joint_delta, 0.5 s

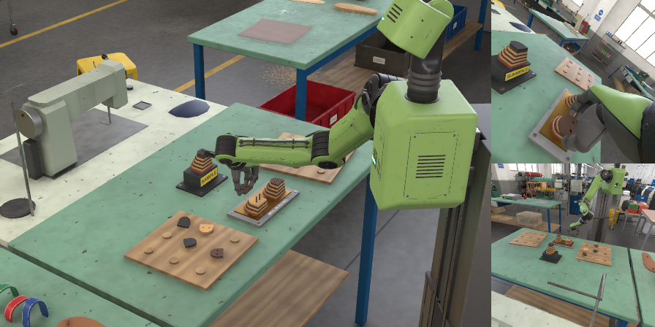R joints 14 39 70 -103 108, 382 -568 117, -3 -4 -100, -56 -83 5, 37, tips 15 20 124, 24 71 125, 6 71 125, -10 42 56. Torso joints 892. Base. Camera 478 1334 1283, -5 -87 -49, -100 6 -1

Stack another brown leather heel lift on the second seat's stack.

R501500502498500485t503531491i498484496m500485495r500500500 B487500457
